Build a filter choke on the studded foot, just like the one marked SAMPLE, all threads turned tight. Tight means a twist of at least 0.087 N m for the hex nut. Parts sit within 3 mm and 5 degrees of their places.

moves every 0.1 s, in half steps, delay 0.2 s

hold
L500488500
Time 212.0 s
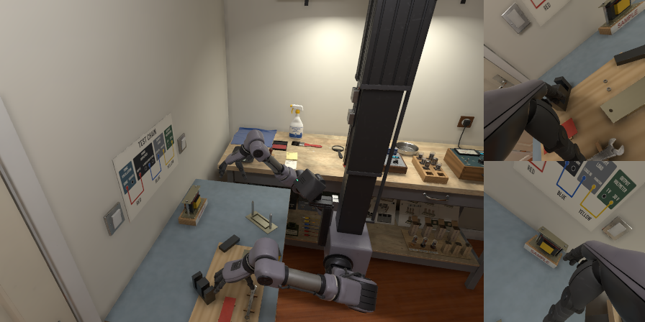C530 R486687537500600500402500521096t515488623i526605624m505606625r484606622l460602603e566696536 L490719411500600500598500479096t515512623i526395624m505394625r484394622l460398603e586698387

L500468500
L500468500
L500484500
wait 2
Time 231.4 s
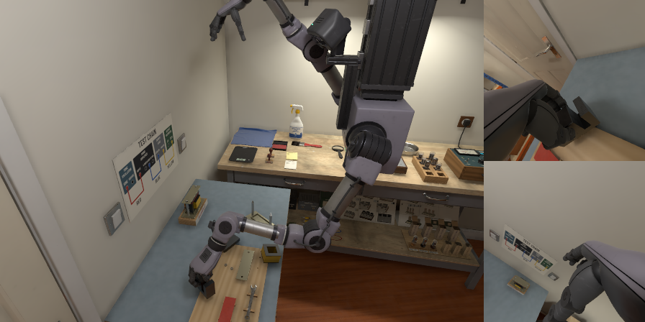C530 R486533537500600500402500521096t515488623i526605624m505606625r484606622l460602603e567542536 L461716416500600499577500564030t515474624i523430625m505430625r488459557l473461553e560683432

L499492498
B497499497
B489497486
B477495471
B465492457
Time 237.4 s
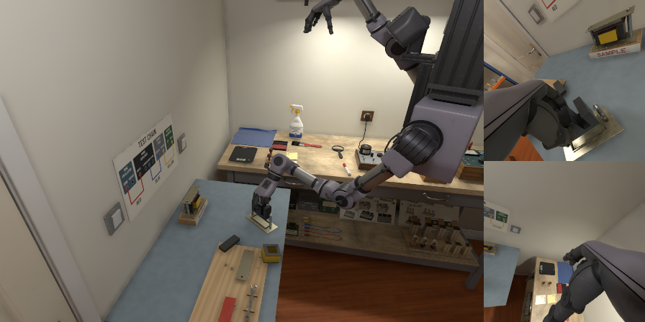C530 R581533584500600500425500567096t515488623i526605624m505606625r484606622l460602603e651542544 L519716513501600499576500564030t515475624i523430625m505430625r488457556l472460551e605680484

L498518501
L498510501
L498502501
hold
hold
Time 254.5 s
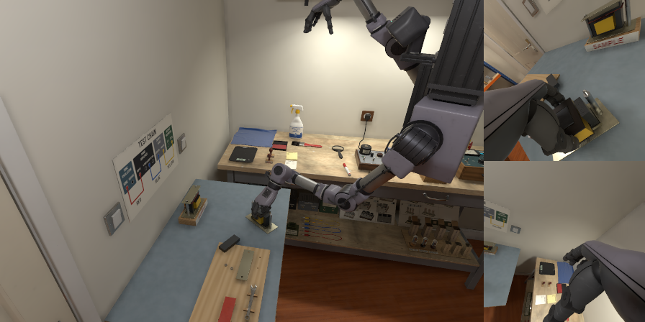C530 R581533584500600500425500567096t515488623i526605624m505606625r484606622l460602603e651542544 L519725514499600501577499564060t514489625i524414626m505414626r488457556l472460551e606681483

hold
L500502500
L500496500
hold
hold
hold
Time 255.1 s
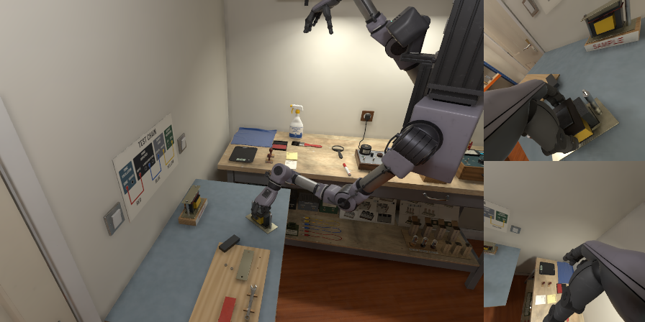C530 R581533584500600500425500567096t515488623i526605624m505606625r484606622l460602603e651542544 L519725514499600501577500564060t514489625i524414626m505414626r488457556l472460551e606681483

Lt506456487
hold
L500500500t503477496i499512499m500511498
Lt499500500i500501500m500501500
Lt499500500i500499500m500499500
Lt499500500
Lt500499500i500499500m500499500
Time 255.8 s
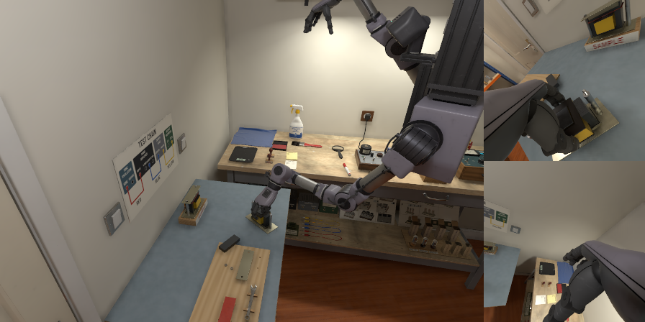C530 R581533584500600500425500567096t515488623i526605624m505606625r484606622l460602603e651542544 L519725514499600501577500564065t514492624i524412626m505412626r488457556l472460551e606681483

Lt500500499i500499500m500499500
Lt500504499i500495500m500495500
Lt501509500i501492500m500492500r500502504l500501504
Lt501511500i501489500m500490500r500503506l501502505
Lt501510501i501489500m500490500r500503507l501502506
Lt500505500i501494500m500494500r500501506l500501504
Lm500498500l500500503
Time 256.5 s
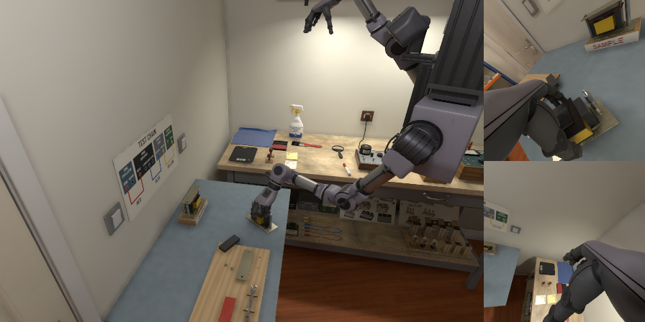C530 R581533584500600500425500567096t515488623i526605624m505606625r484606622l460602603e651542544 L519725514499600501577499564087t515503624i525400626m505401626r489460562l473462556e606681483

Li500502500m500501500l500500502
L500498500i500503500m500502500r500500501
L500494500i500503500m500503500
L500490500i500502500
L500482500i500502500
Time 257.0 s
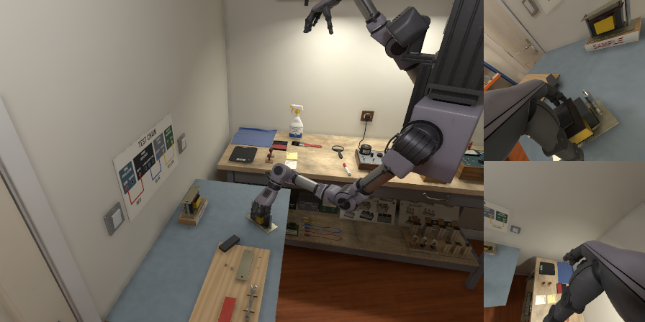C530 R581533584500600500425500567096t515488623i526605624m505606625r484606622l460602603e651542544 L519724514499600501577499564088t515504624i525401626m505401626r489460566l473462559e606681483

L500472500
L500462500
L500458500
L498466501
L498482501
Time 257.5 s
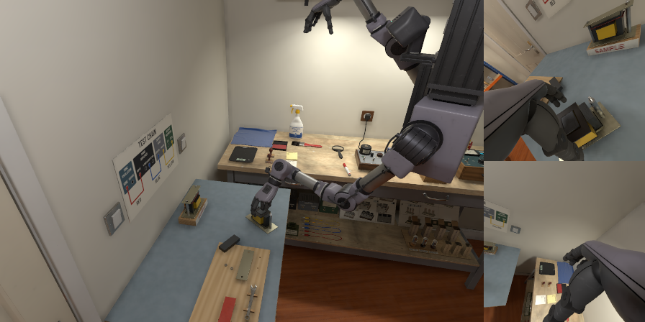C530 R581533584500600500425500567096t515488623i526605624m505606625r484606622l460602603e651542544 L519716514499600502577499564087t515504624i525403626m505402626r489460566l473462559e606681484

hold
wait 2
Lm500502500
Lt500501500i500498500m500517497
Lt500504500i500495500m500541482
Lt500507499i500494499m500547464
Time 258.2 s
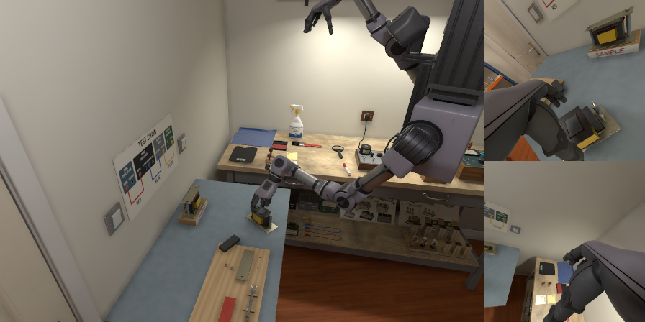C530 R581533584500600500425500567096t515488623i526605624m505606625r484606622l460602603e651542544 L519715514499600501577499564085t515505624i525402626m505406625r489460566l473462559e606680484

Lt500506499i500495499m500535454
hold
hold
Lm500501495
hold
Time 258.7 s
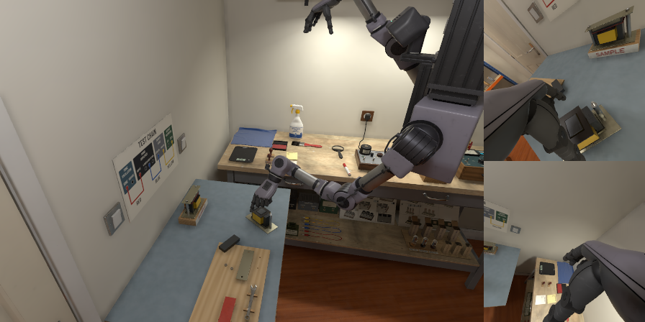C530 R581533584500600500425500567096t515488623i526605624m505606625r484606622l460602603e651542544 L519715514499600501577499564071t515512623i526395625m505456576r489460566l473462559e606680484

L499486494500502500500t501497501i500503501
L494464482500508500500t500494501i499507501
L485458455500512500500t500491501i499510501
L475474422499516498500t500489501i499511500
L469496397499520498500t500489499i499510497
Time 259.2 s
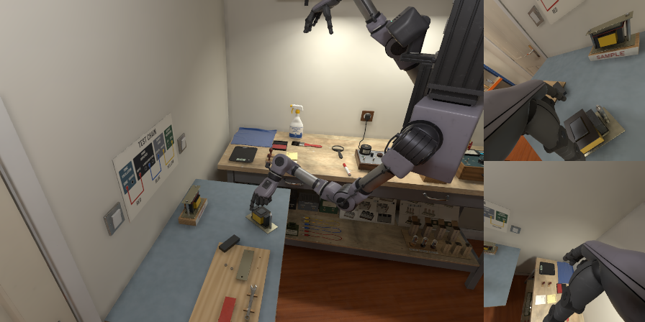C530 R581533585500600500425500567096t515488623i526605624m505606625r484606622l460602603e651542544 L518709510499600502580499561062t515506624i525403626m505456574r489460566l473462559e605681481

L468510391500520500500t500489493i499510492
L468518391500520500500t500489489i499510489
L465522390500520500500t500490485i499508488
L466522392500520500500t500497493i500504493
L467522389498520501500t500497494i500503495
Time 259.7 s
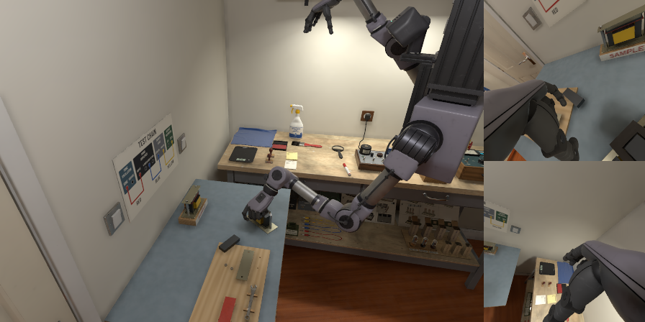C530 R581533584500600500425500567096t515488623i526605624m505606625r484606622l460602603e651542544 L509711482500600501589499545035t515488614i524420615m505456574r489460566l473462559e599685451

L466522388498520501500t500495500i499505499m500500499l500500499
L466524392500520500500t500499498i500501498m500500499l500501500
L468522391500520500500t500500499m500501500l500500501
L467522389500520500500i500498499m500500501l500500501
L467522389501520502500
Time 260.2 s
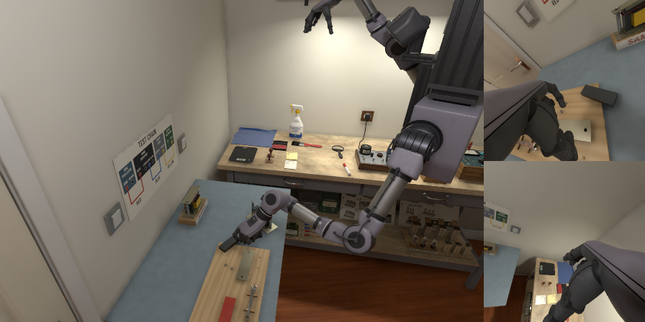C530 R581533585500600500425500567096t515488623i526605624m505606625r484606622l460602603e651542544 L500718453501600500596499528029t515484609i524424610m505457574r489460566l473463559e594675417

L464524389501520502500
L466524392500520500500
L466524392500520500500
L467522389501520502500
L468522391501520502500
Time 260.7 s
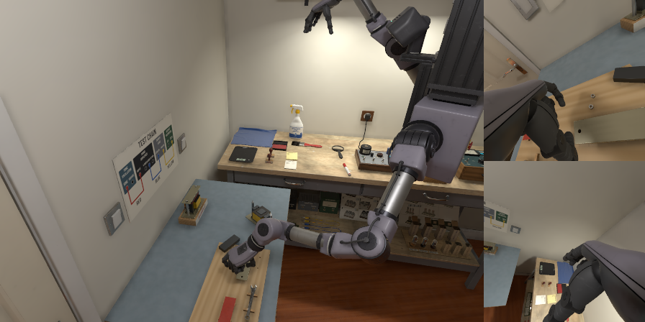C530 R581533585500600500425500567096t515488623i526605624m505606625r484606622l460602603e651542544 L491724425501600500600499510030t515485609i524423609m505456575r489460566l473462560e590657396

L471520399498518501500
L472518414498514501500
L477516430500512500500
L483512447501508502500
L491508466498504501500
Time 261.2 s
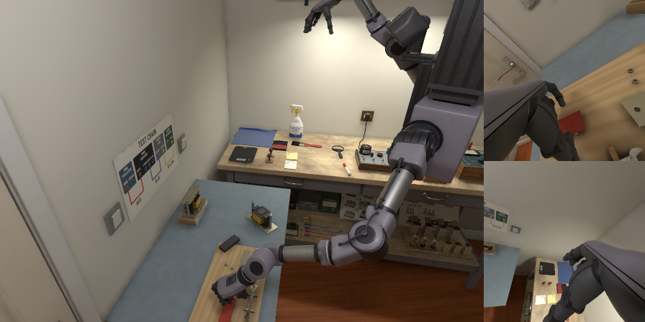C530 R581533584500600500425500567096t515488623i526605624m505606625r484606622l460602603e651542544 L484729401501600500600499495030t515485609i524423609m505456575r489460566l473462560e585651396

L498504485498502501500
hold
L500500500
hold
hold
hold
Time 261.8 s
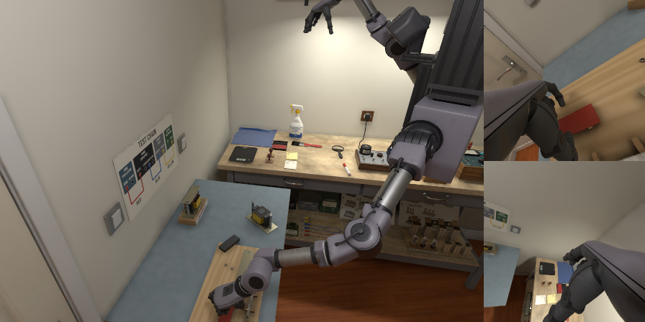C530 R581533584500600500425500567096t515488623i526605624m505606625r484606622l460602603e651542544 L483730396500600500600500492030t515485609i524423609m505456575r489460566l473462560e583652397

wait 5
L500502500
L497508499
L497512499
L500512500
L502512499
L500512500
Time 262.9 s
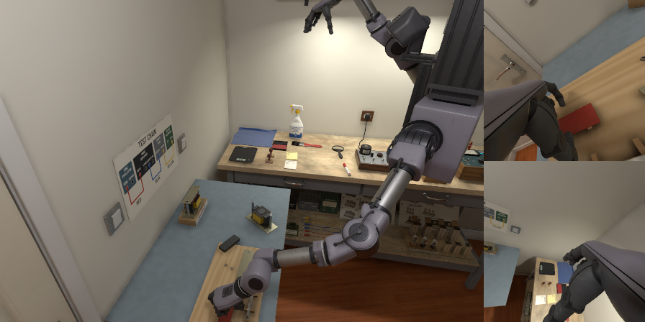C530 R581533585500600500425500567096t515488623i526605624m505606625r484606622l460602603e651542544 L483732396500600500600500493030t515485609i524423609m505456575r489460566l473462560e583653399

L498512501
L500512500
L500512500
L500510500
L500508500
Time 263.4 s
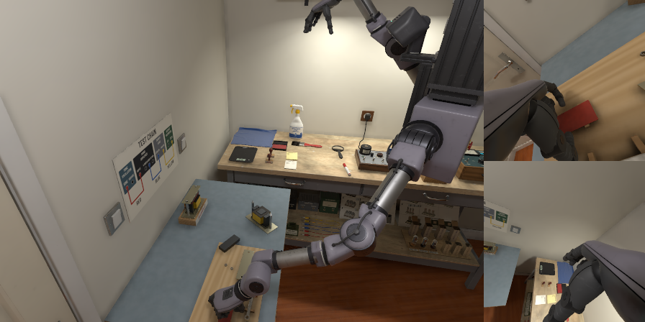C530 R581533584500600500425500567096t515488623i526605624m505606625r484606622l460602603e651542544 L483735396500600500600500492030t515485609i524423609m505456575r489460566l473462560e582655402

L500506500
L500506500
L500506500
L500506500
L500504500
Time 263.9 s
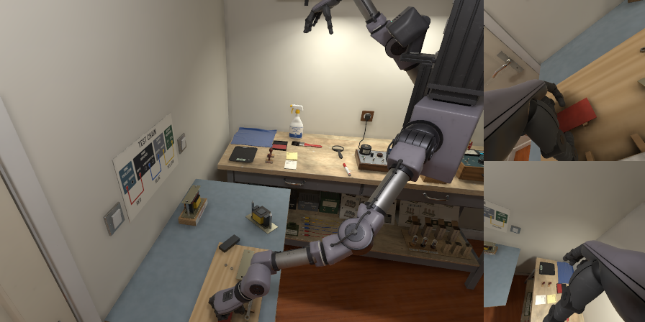C530 R581533584500600500425500567096t515488623i526605624m505606625r484606622l460602603e651542544 L483736396500600500600500492030t515485609i524423609m505456575r489460566l473462560e581657404

L500504500
L500506500
L500506500
L500504500
L500504500
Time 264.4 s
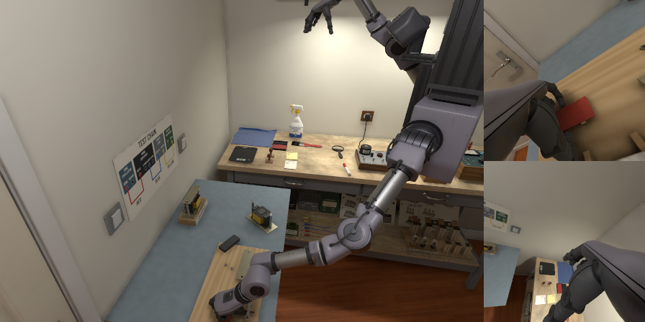C530 R581533584500600500425500567096t515488623i526605624m505606625r484606622l460602603e651542544 L483738396500600500600500492030t515485609i524423609m505456575r489460566l473462560e581657406

L500506500
hold
L500500500
Lt500499500
hold
hold
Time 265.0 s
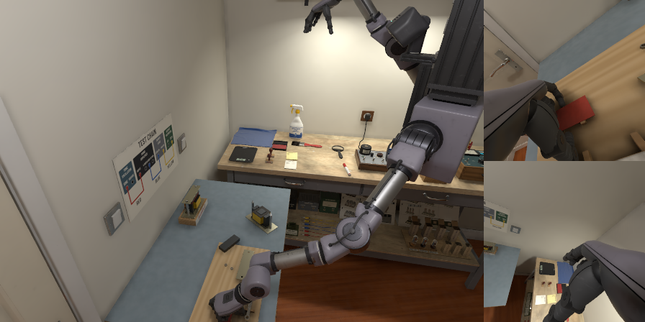C530 R581533584500600500425500567096t515488623i526605624m505606625r484606622l460602603e651542544 L482738396500600500600500492030t515484608i524423609m505456575r489460566l473462560e580657406

hold
hold
L500496500
L500492500i500499501
L500492500
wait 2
Li500501499
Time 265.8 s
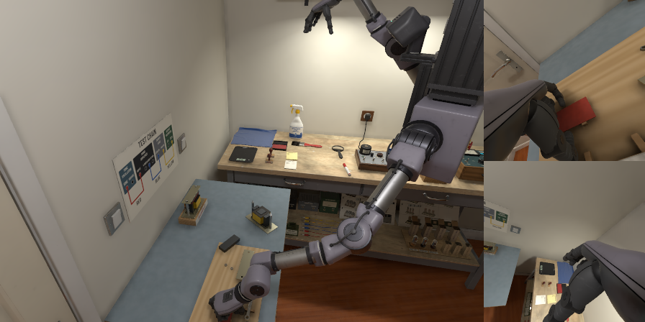C530 R581533584500600500425500567096t515488623i526605624m505606625r484606622l460602603e651542544 L483737396500600500600500492030t515484608i524423610m505456575r489460566l473462560e581657405

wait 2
Lt500497500i500503500
Lt500495500i500505500
Lt500496500
Lt500495500i500505500
Lt500496500i500505500
hold
Lt500500499i500501500m500500499l500500499
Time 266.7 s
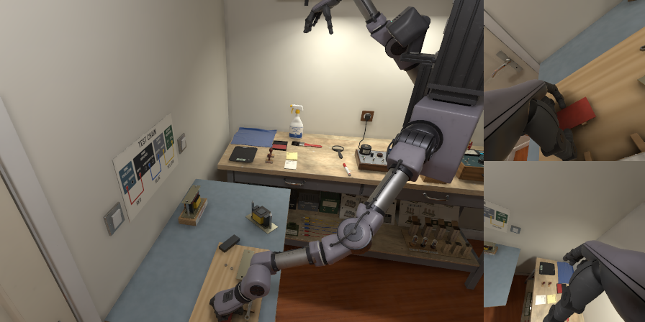C530 R581533584500600500425500567096t515488623i526605624m505606625r484606622l460602603e651542544 L483737396500600500600500492022t515479608i523429609m505456575r489460566l473462560e581657405

Lt501497499i500503499m500500497r500500498l500500497
Lr500500497
Lt501496500i500504499m500500497
Li500504499m500500497r500500497l500500498
Lt500496499m500500497r500500497l500500498
Lm500500497l500500498
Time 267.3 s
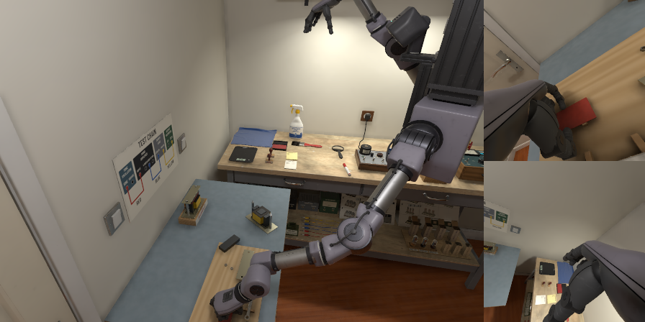C530 R581533584500600500425500567096t515488623i526605624m505606625r484606622l460602603e651542544 L482737396500600500600500492021t516479608i523430609m505456571r489460562l473462557e581657405

L501500502m500500497r500500497l500500498
L501496502
L500490500m500500497r500499498l500499498
L499482498t501496499i500504499
L499476498
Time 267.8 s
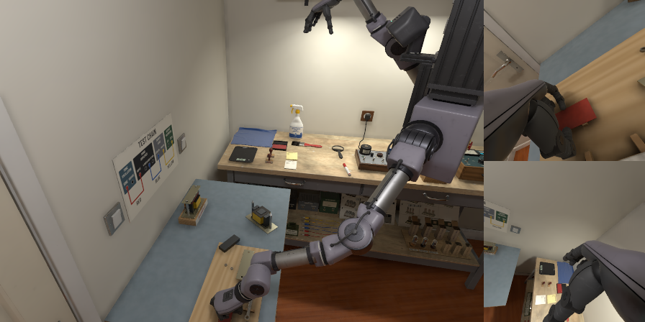C530 R581533584500600500425500567096t515488623i526605624m505606625r484606622l460602603e651542544 L482736396500600500600500493019t515478608i523431609m505456566r489460558l473462554e581656404

L500468500m500499499r500498499l500499499
L500470500
hold
hold
L501500502
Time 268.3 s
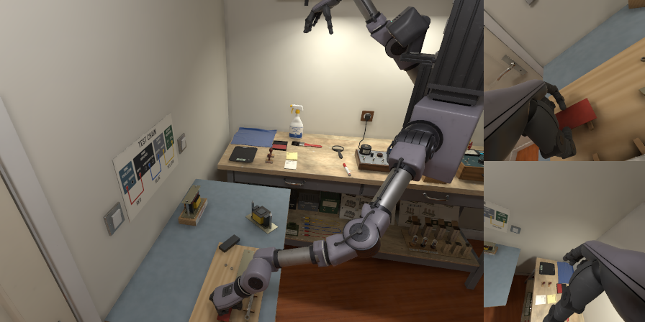C530 R581533584500600500425500567096t515488623i526605624m505606625r484606622l460602603e651542544 L482730396500600500600500492019t516477608i523431609m505455564r488457557l472461552e583652398

hold
hold
B502496499
B508486498
B514475496
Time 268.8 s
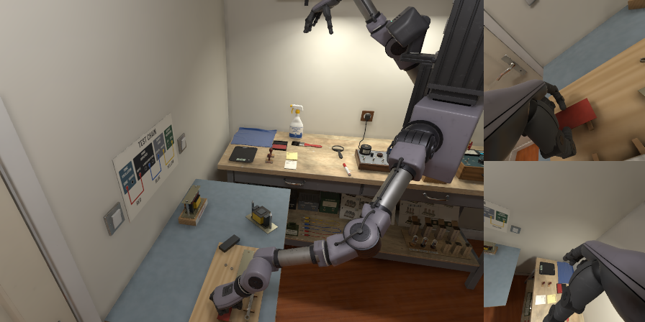C530 R582533586500600500426500567096t515488623i526605624m505606625r484606622l460602603e651542544 L483729397500600500600500492019t516477608i523431609m505455564r488457557l472461552e583652398

B516471496
B513477497
hold
hold
hold
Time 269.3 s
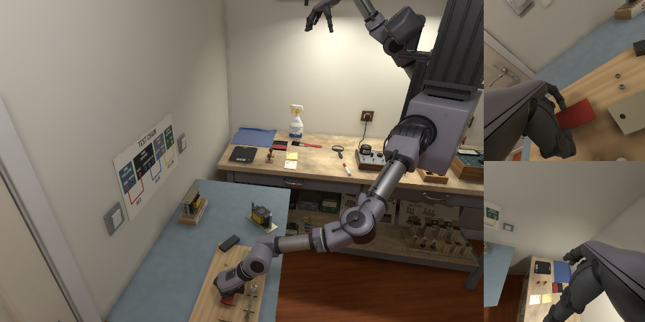C530 R585533598500600500426500567096t515488623i526605624m505606625r484606622l460602603e655542557 L484730412500600500600500491019t516477608i523431609m505455564r488457557l472461552e585652412

hold
hold
hold
L509496527500494500500
L518490554500486500500
L529486580500480500500
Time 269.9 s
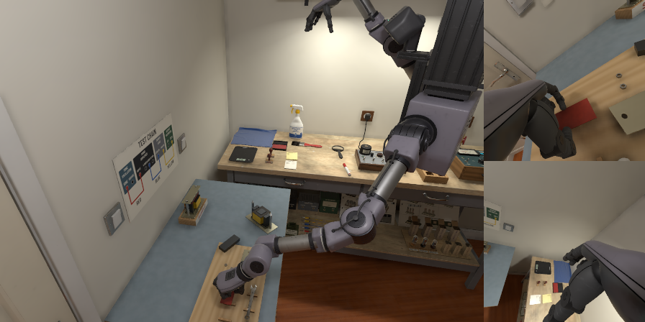C530 R585533597500600500426500567096t515488623i526605624m505606625r484606622l460602603e654542556 L484729411500600500600500492019t516477608i523431609m505455564r488457557l472461552e585652410

L532484593500476500500
L535484602500474500500
L536482604502472499500
L535480602503472501500
L532480602501474502500
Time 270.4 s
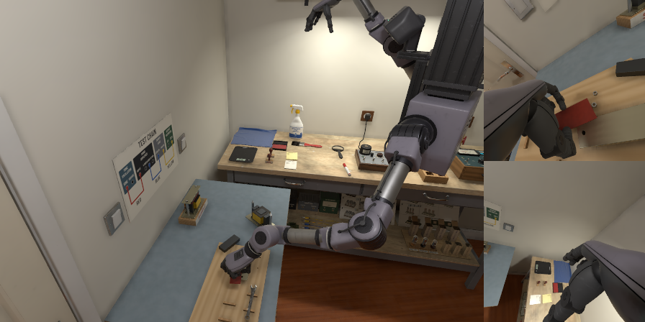C530 R585533598500600500426500567096t515488623i526605624m505606625r484606622l460602603e654542556 L492726433500600499599500512019t516477608i523431609m505455564r488457557l472461552e592657409

L536482604500474500500
L534482605499474498500
L534482605499474498500
L534482605501474497500
L537482606502474499500
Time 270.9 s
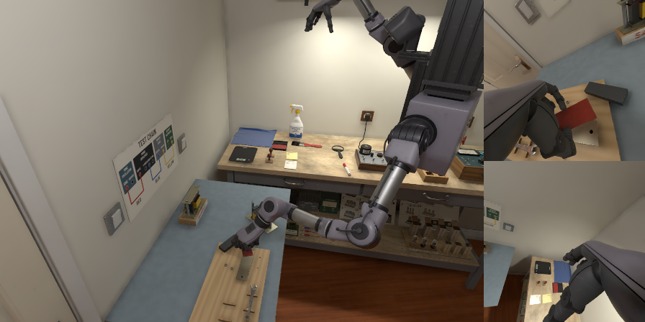C530 R585533598500600500426500567096t515488623i526605624m505606625r484606622l460602603e654542556 L502720462499600499593501538019t516477608i523431610m505455564r488457557l472461552e596675429

L534482605500474500500
L536484609499474498500
L534484605499474498500
L536484604499474498500
L533486599499474498500
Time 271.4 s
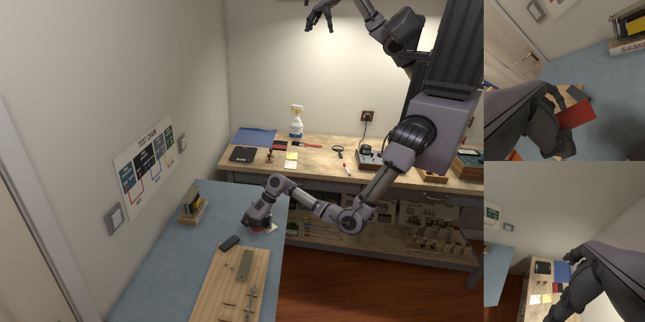C530 R585533598500600500426500567096t515488623i526605624m505606625r484606622l460602603e654542556 L512715489499600500581501559019t516477608i523431610m505455564r488457557l472461552e601685462

L529490588499478498500
L526496575500482500500
L519506552500488500500
L512514532500492500500
L505512516
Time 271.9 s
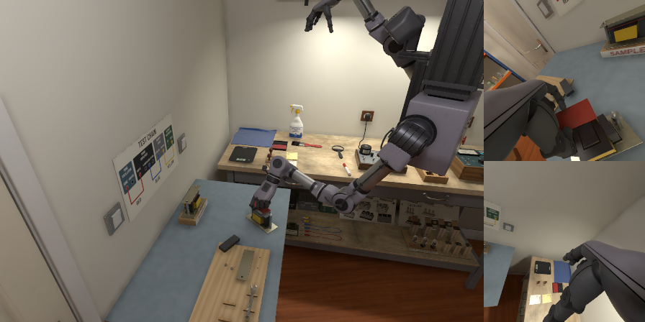C530 R585533598500600500426500567096t515488623i526605624m505606625r484606622l460602603e654542556 L519713511499600500569501573019t516477608i523431610m505455564r488457557l472461552e604683486

L501506506500498500500
hold
L499498498
hold
hold
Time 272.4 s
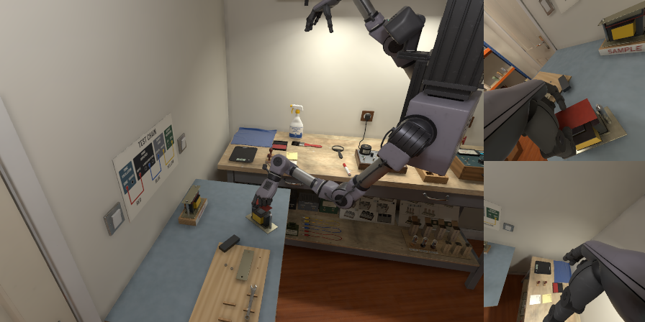C530 R585533598500600500426500567096t515488623i526605624m505606625r484606622l460602603e654542556 L520714513499600499567501574019t516477608i523431610m505455564r488457557l472461552e605682489

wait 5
L500502500500498500500
L503508501500496500500
L503512501500496500500
L500512500
L500512500
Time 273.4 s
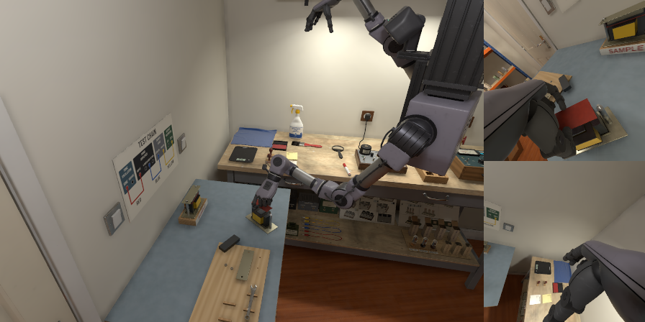C530 R585533598500600500426500567096t515488623i526605624m505606625r484606622l460602603e654542556 L520715513499600499566501575019t516477608i523431610m505455564r488457557l472461552e605682489

L500512500
L500512500
L500512500
L500512500
L500512500
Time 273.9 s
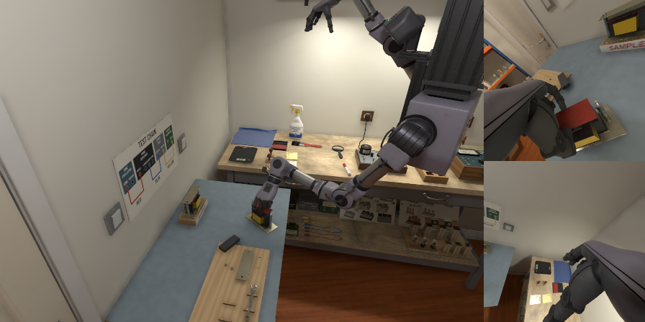C530 R585533598500600500426500567096t515488623i526605624m505606625r484606622l460602603e654542556 L520718513499600499565501576019t516477608i523431610m505455564r488457557l472461552e605683488

L500512500
L500512500
L500512500
L500510500
L500508500
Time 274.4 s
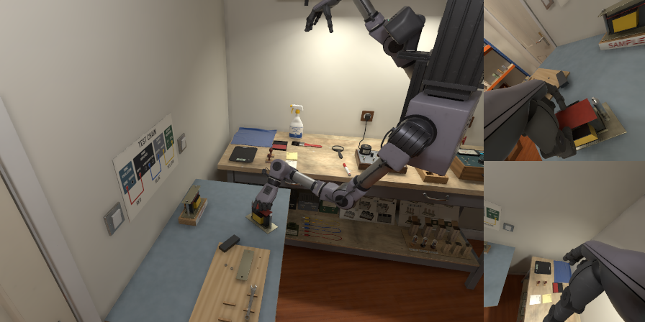C530 R585533598500600500426500567096t515488623i526605624m505606625r484606622l460602603e654542556 L520722513499600499565501576019t516477608i523431610m505455564r488457557l472461552e606683488

L500506500
L500506500
hold
L500504500
hold
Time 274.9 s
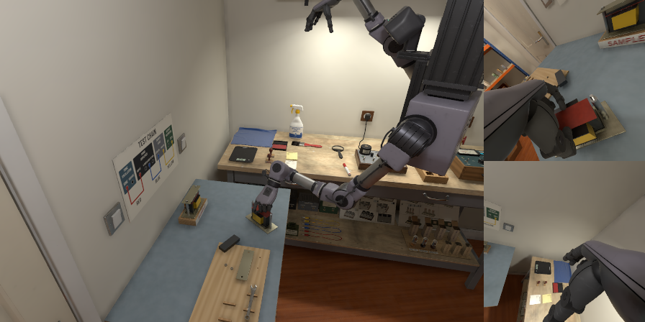C530 R585533598500600500426500567096t515488623i526605624m505606625r484606622l460602603e654542556 L520723513499600499565501576019t516477608i523431609m505455564r488457557l472461552e606683488

hold
hold
L500502500m500500501r500501501
L500504500t499501501i500498501m500501504r500502504l500501503
Lt500506501i501492501m500502508r500501505l501502505
Lt500508502i501490502m500501508r500501506l501502506
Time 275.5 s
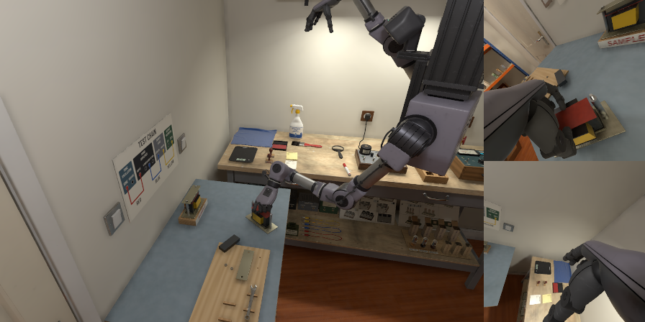C530 R585533598500600500426500567096t515488623i526605624m505606625r484606622l460602603e654542556 L520724513499600500565501576019t516477608i523431609m505456566r488458558l473461553e606683488

L502504499t500509501i501491501m500500506r500501505l500501505
L502502499t499507501r500501504
L502498499i500497501
L500490500
L500476500
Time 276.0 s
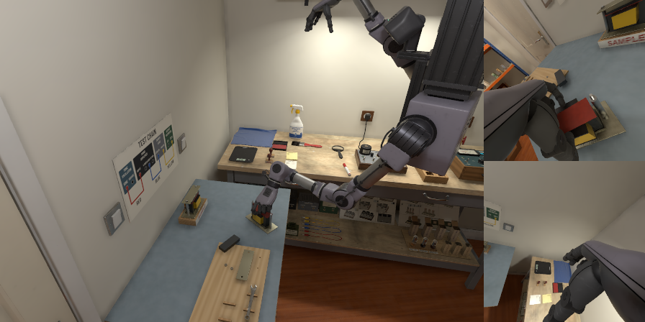C530 R585533598500600500426500567096t515488623i526605624m505606625r484606622l460602603e654542556 L520724512499600499565501576033t515487609i524421611m505457574r489460566l473463560e606683488

L500464500t500499500i500501500
L500458500t500498500
L500458500
L498472501
hold
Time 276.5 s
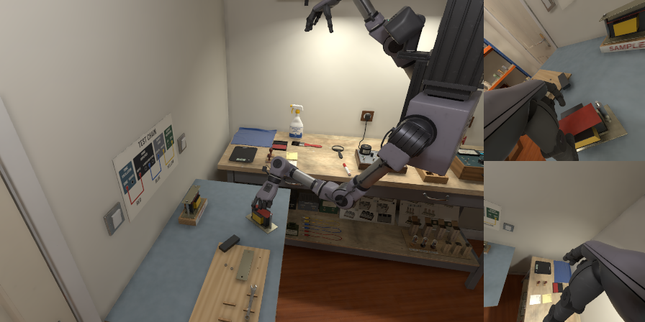C530 R585533598500600500426500567096t515488623i526605624m505606625r484606622l460602603e654542556 L520715512499600500565501576032t515486610i524421611m505457574r489460566l473463560e605682489

L500500500
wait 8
L501508502502496499500t500498500i500501500
L504516502502492499500t501495499i500504499m500500498r500500498l500499498
L504514502t500499500i500501500m500499500r500501500l500499500
Lt500497499i500503499m500500499r500500499l500500499
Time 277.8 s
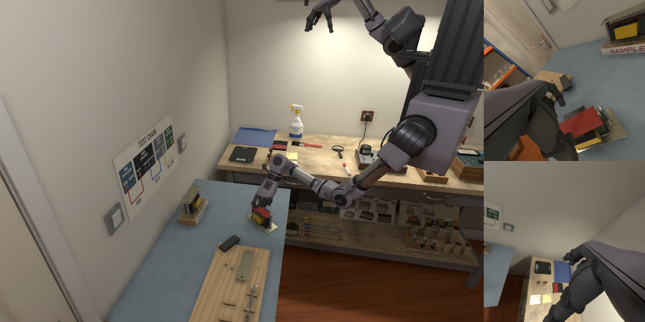C530 R585533598500600500426500567096t515488623i526605624m505606625r484606622l460602603e654542556 L520715513500600500563500577030t515484610i524423611m505457574r489460566l473463559e604682489

L500500500500498500500t500502499i500499499m500500501r500500501l500500501
hold
hold
hold
hold
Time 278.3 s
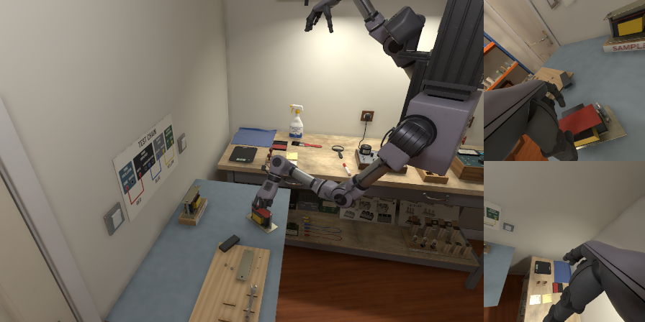C530 R585533598500600500426500567096t515488623i526605624m505606625r484606622l460602603e654542556 L521716513500600500562500578030t515485608i524423610m505456574r489460566l473462559e604682490

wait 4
L500508500
L497518499
L500528500
L500530500
L500524500
L500516500500502500500
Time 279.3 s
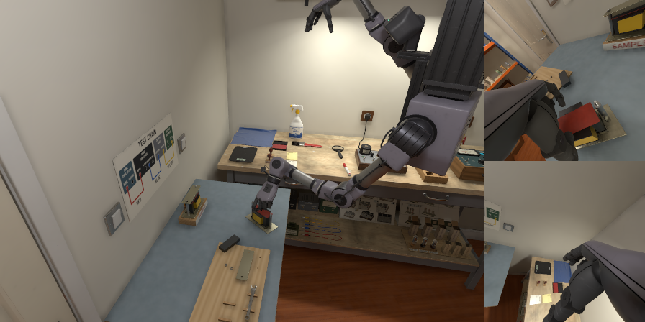C530 R585533598500600500426500567096t515488623i526605624m505606625r484606622l460602603e654542556 L520720513500600500562500579030t515485608i524423610m505456574r489460566l473462559e605682489

L496506498
L495504496
L492500495
L495500496
L495500496
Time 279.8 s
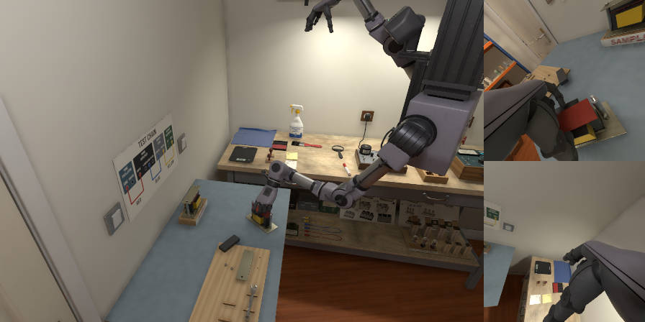C530 R585533598500600500426500567096t515488623i526605624m505606625r484606622l460602603e654542556 L520723512500600500563500578030t515485608i524423610m505456574r489460566l473462559e604682488

L495498496
L501500502
L509500507
L510500508
hold
